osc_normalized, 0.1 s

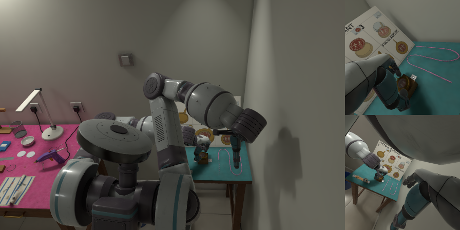R 330 -387 382, 0 0 -100, 100 0 0, 119, tips 21 -14 152, 30 130 154, 6 130 155. L 612 -218 43, -1 -1 -100, -92 40 1, 28, tips 24 -25 134, 25 -91 135, 9 -54 93. Base. Camera -444 -343 1145, 77 20 -60, 19 -98 -8

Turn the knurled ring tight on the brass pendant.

[0.000, 0.000, 0.000, 0.000, 0.000, 0.000, -1.00, 0.000, 0.000, 0.000, 0.000, 0.000, 0.000, 0.000, 0.000, 0.000, -0.001, -0.001, -0.006, -0.004, 0.002, 0.332, 0.53, 0.000, 0.000, 0.000, 0.000, 0.000, 0.000, 0.000, 0.000, 0.000, 0.000, 0.000, 0.000]
